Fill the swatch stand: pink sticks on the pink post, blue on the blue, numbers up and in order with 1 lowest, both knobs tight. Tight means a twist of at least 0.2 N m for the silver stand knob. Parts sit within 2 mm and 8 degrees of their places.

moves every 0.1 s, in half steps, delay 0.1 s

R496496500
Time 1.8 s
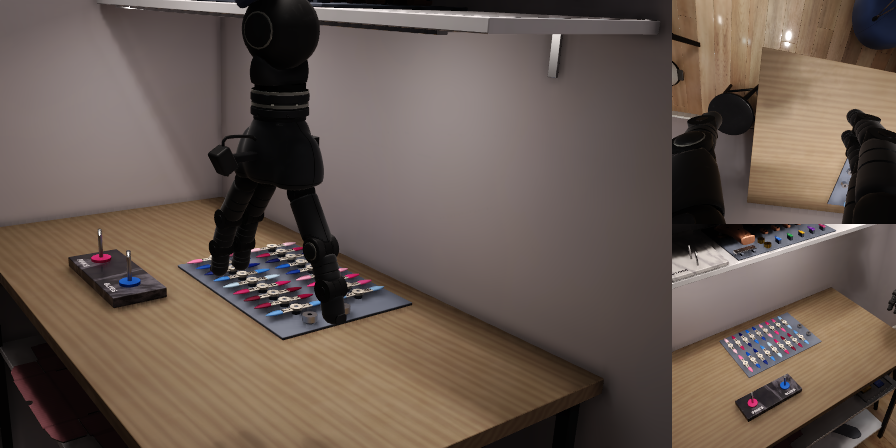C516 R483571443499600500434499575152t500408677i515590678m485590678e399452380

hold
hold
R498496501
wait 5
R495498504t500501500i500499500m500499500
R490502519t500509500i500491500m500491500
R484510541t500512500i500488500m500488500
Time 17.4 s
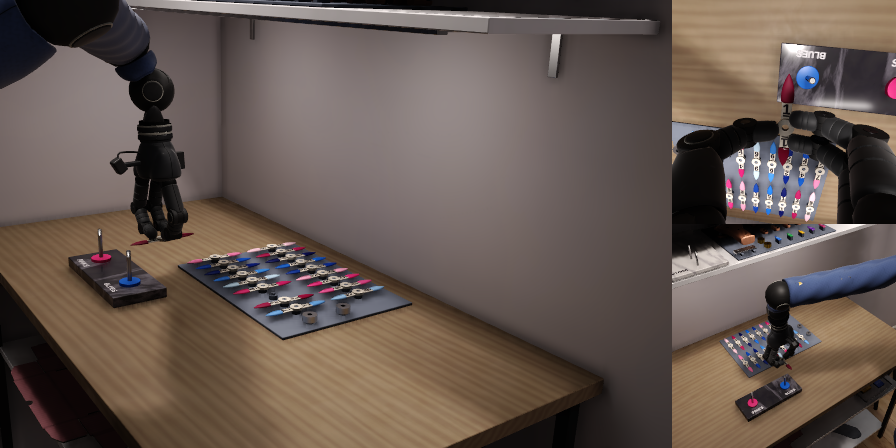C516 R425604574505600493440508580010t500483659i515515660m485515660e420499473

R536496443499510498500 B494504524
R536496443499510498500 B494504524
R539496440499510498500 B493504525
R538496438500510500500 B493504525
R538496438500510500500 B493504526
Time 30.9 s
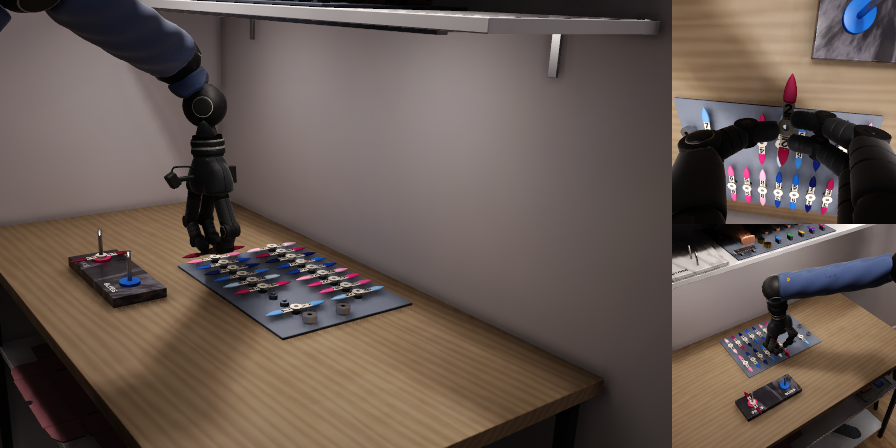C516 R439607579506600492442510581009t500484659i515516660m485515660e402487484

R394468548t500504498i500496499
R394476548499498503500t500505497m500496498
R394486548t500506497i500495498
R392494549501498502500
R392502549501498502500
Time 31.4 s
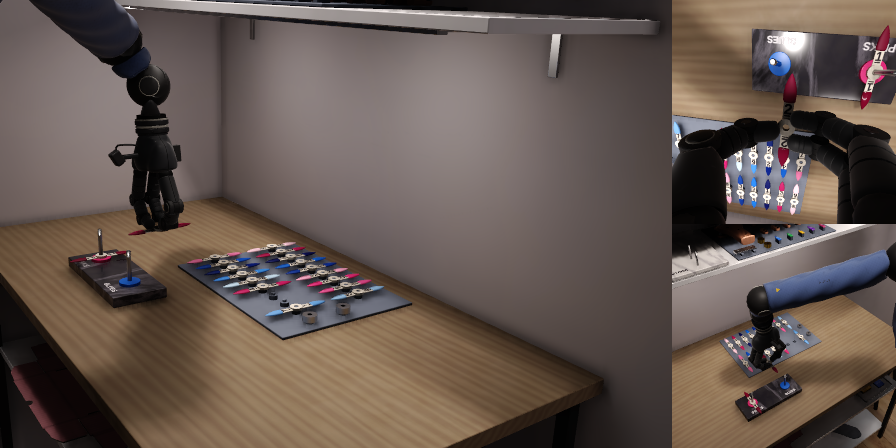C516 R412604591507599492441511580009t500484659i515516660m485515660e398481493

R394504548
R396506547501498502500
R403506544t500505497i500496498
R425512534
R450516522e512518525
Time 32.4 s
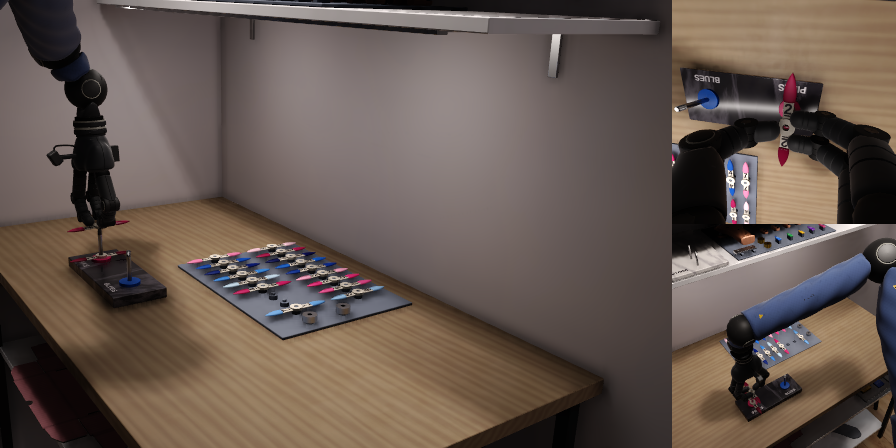C516 R388608602506600492440510579009t500484659i515516660m485515660e395480507

R497498499
R497498499497500499500
R498498501490500497500t500504498i500497499m500497499
R498500501490500495500
hold
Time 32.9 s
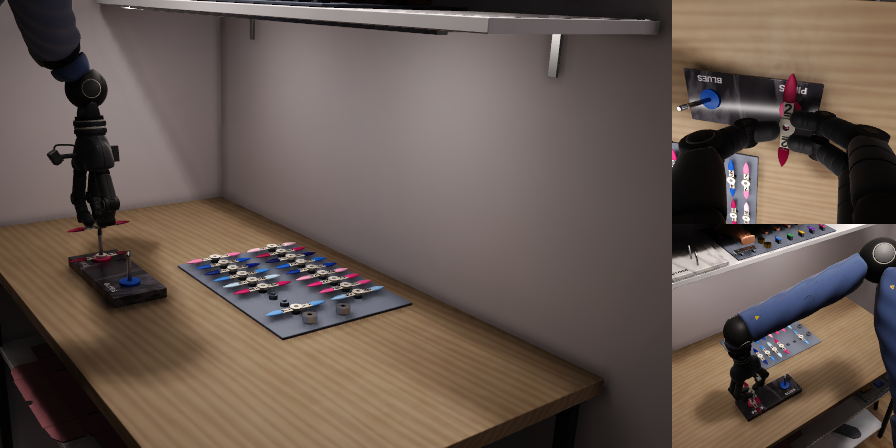C516 R388608602508599487440515578009t500484659i515516660m485515660e392478512

R499502498
R499504496500500500500
R497512499
R498520501
R497524499
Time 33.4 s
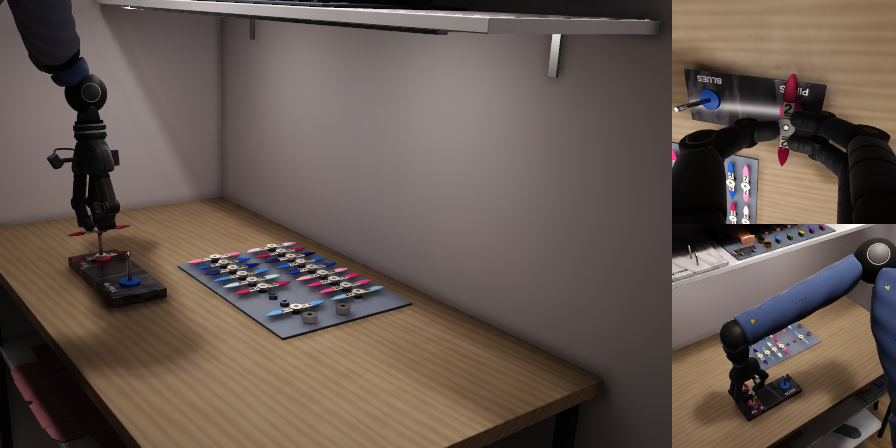C516 R388612602508599487440516578009t500484659i515516660m485515660e393479514

R497526499
R497534499t500504498m500499499e523530510
R499544496t500504499i500498500m500499500e538550509
R500554496e542556507
R500562496e535550512
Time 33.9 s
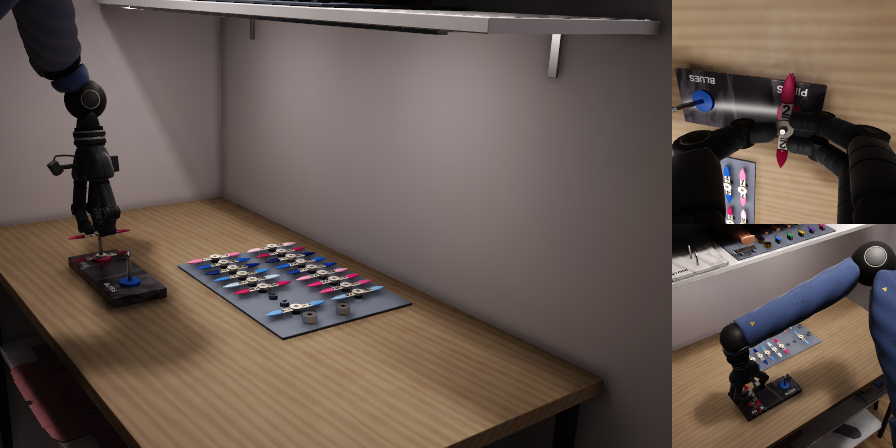C516 R388617602508599487440515578009t500483658i515515659m485514659e398486515

R497538499i500497499m500498500e518528508
hold
hold
hold
hold
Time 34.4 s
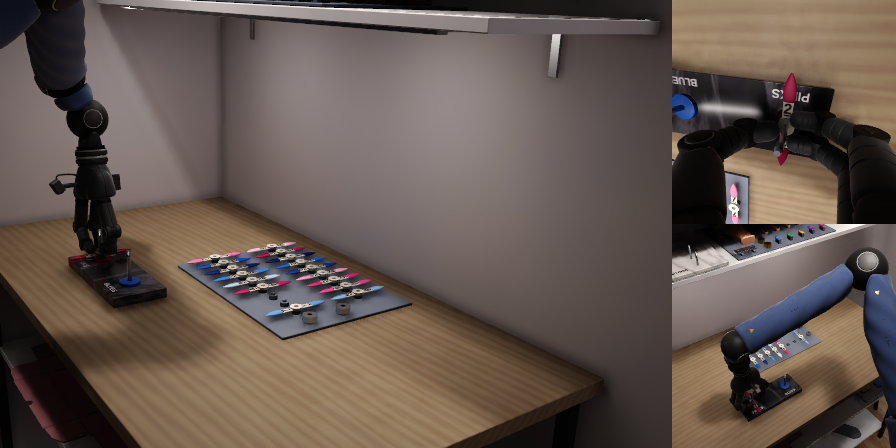C516 R388622602508599487440515578009t500483659i515515660m485514659e400489516

R497496499500502500500t500502499i500498499m500499499
R497496499500504500500t500500501i500499500m500499500
R497496499500504500500t500498500i500502500m500502500
R499494498t500497500i500503500m500503500
R499478498t500495500i500505500m500505500
R497456499m500505500
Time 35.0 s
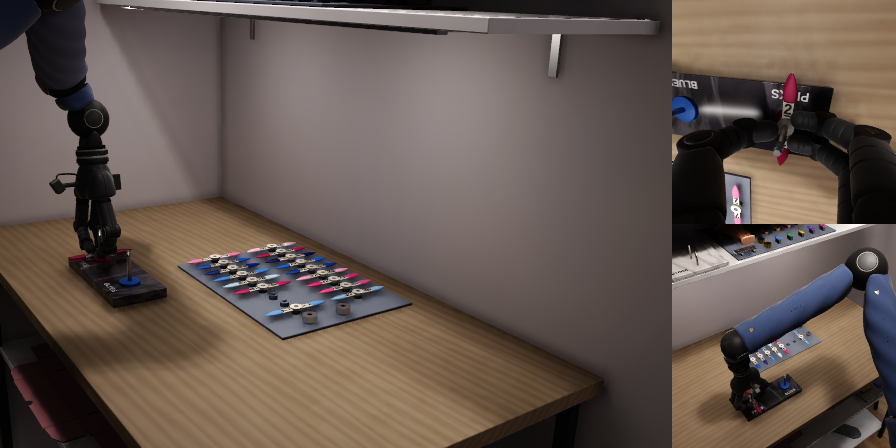C516 R388622602507599486442515580013t500481659i515517660m485516659e399488516

R496436500
R502430499
R524438506m500501501
R550456513
R579484521502500499500
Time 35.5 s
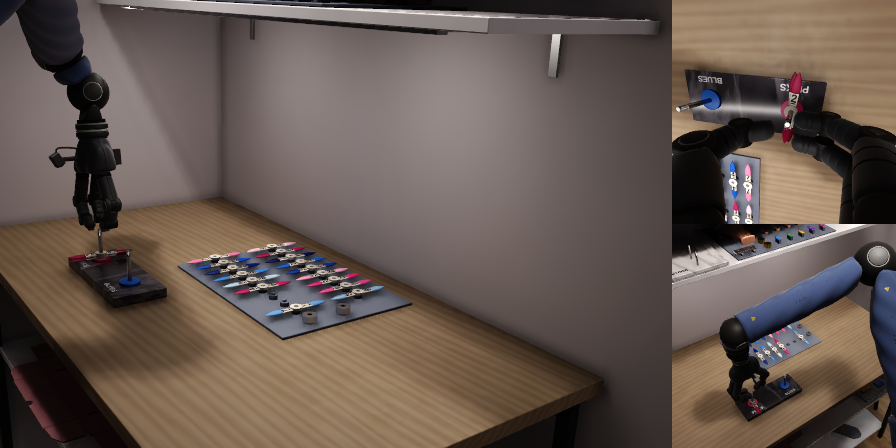C516 R393606603507599487441515580020t500478659i515520660m485520660e396482512

R596504527
R605516526502502499500
R605518528502502499500
R605520526504500499500
R605520528504500499500
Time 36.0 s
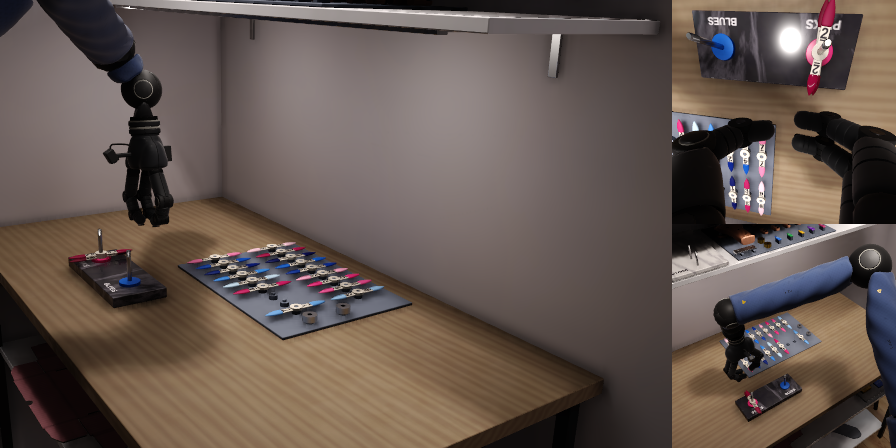C516 R420610611506599488442513580020t500478659i515520660m485520660e398487517

R607520527504500499500
R605520528504500499500
R605520528506500498500
R605520528
R605520526504500499500
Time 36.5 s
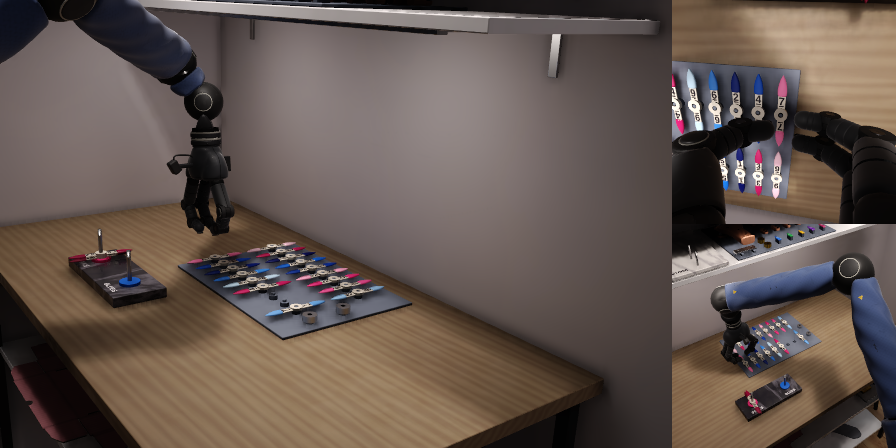C516 R445615618505599491442510581020t500478659i515520660m485520660e400495528

R605520528504500499500
R601522527
R591522524
R569524518
R544522513
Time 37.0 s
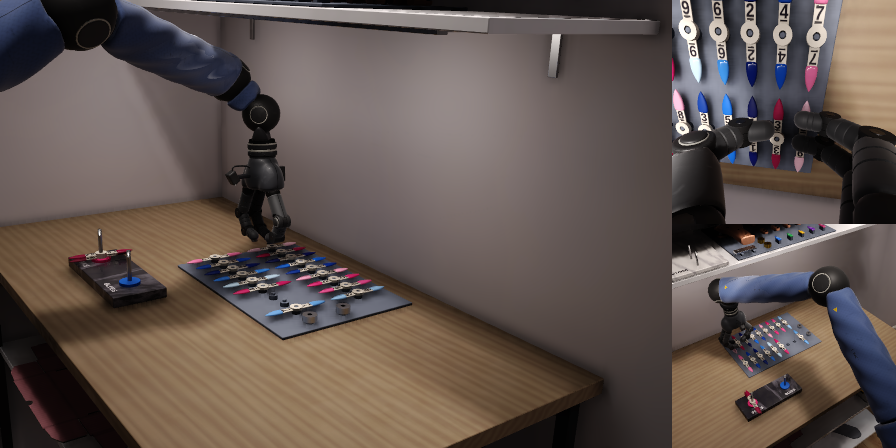C516 R471622625504600492442509581020t500478659i515520660m485520660e400507544

R519518505
R504514500
R497508499
R496500500502500499500
R497496499
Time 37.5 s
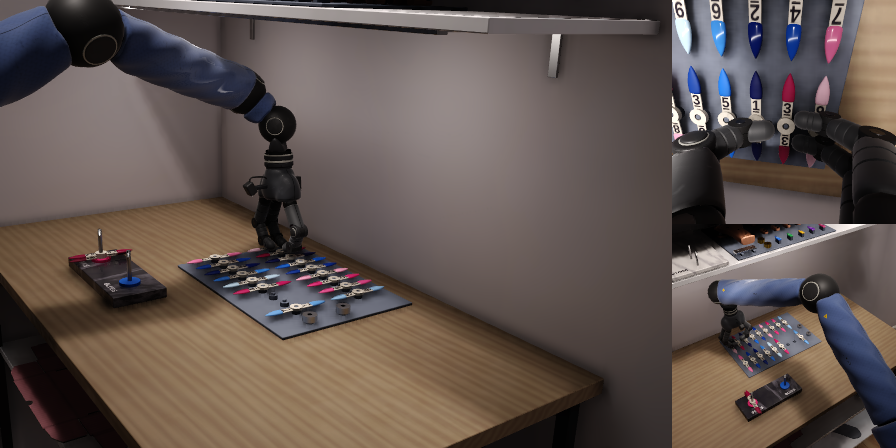C516 R475626626505600492442509581020t500478659i515520660m485520660e401510546

hold
Rt500505500i500496501m500495500
R497500499t500506500
R499502498i500495500m500495500
R499502496t500500499i500499499m500499499
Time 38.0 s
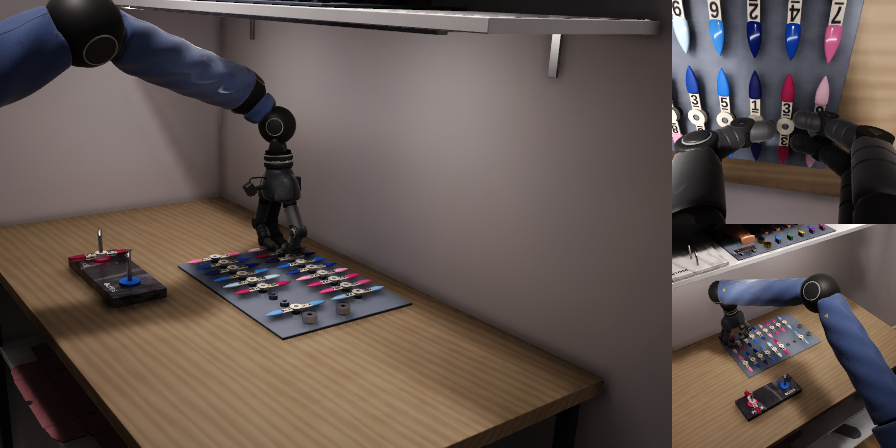C516 R475627626505600493442508581011t500483659i515517660m485516660e402510546

Rt500501499i500498499m500498499
Rt500504497i500496498m500496498
Rt500505497i500495498m500495498
hold
R499498498t500505497
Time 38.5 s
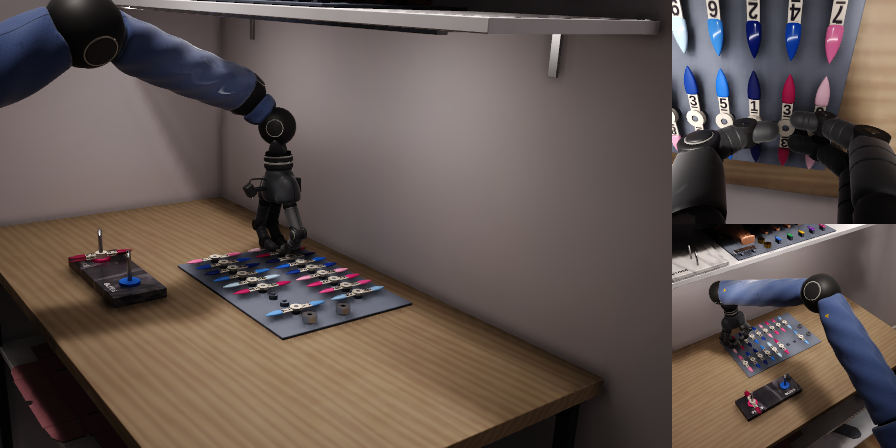C516 R476627626505600493442508581010t500483658i515516659m485515660e402510545

R499494498
R499488498
R497478499m500495498
R495470498
R480466493
R459468488
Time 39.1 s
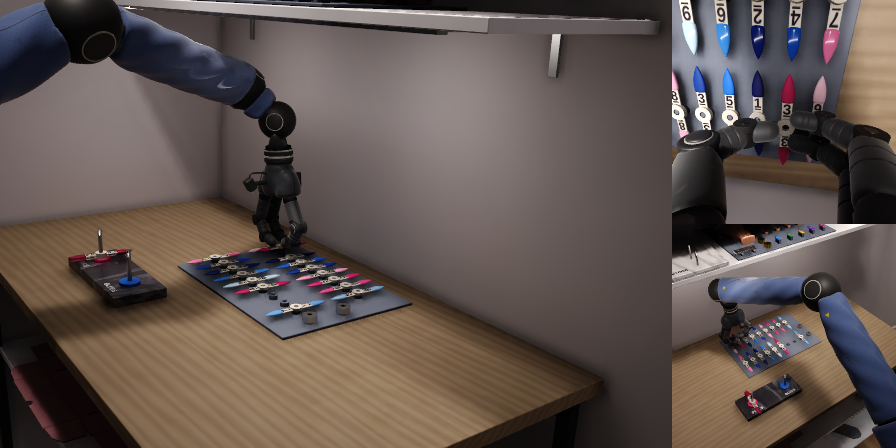C516 R473622625505600493442508581010t500483658i515515660m485515660e401507544

R428466481
R404468473
R391468469
R389470468
R388470471499498503500
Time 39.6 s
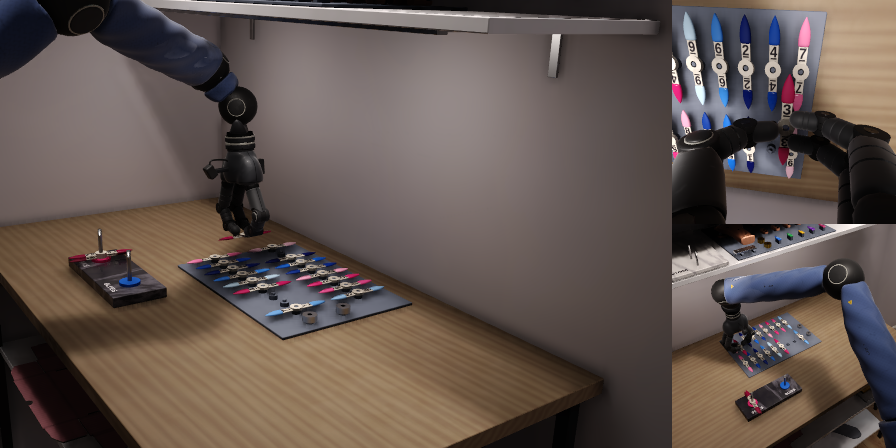C516 R448614619506600494442509581010t500483658i515515660m485515660e401495527

R387472469
R387470469499498503500
R387470469
R389470468499498503500e501486459
R387472469e501488463
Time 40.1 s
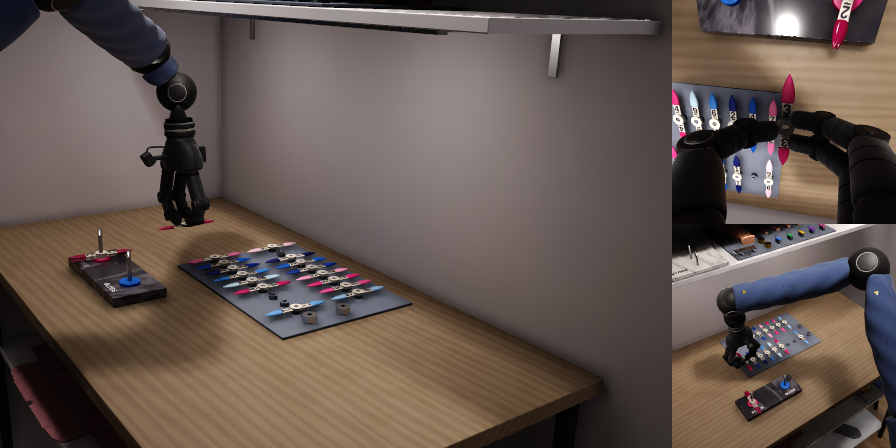C516 R423608611506600494440509580010t500483658i515515660m485515660e400488512

R387474469499498503500e497488471
R387480469e495488476
R388492471e498494484
R395504474e503500490
R421514479e506508498
